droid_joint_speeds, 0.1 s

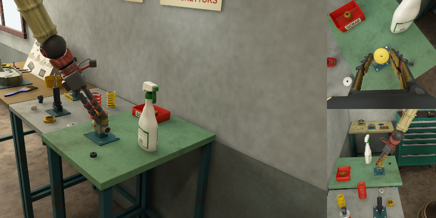R joints -6 12 60 82 -94 16 -58, 652 -6 102, 46 -22 -86, -44 -90 0, 59. Torso joints 268. Camera 140 -963 539, 61 71 -36, 77 -64 5

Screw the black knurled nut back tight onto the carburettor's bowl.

[0.00, -0.02, -0.10, 0.10, 0.07, 0.00, -0.07, 0.51, 0.000]
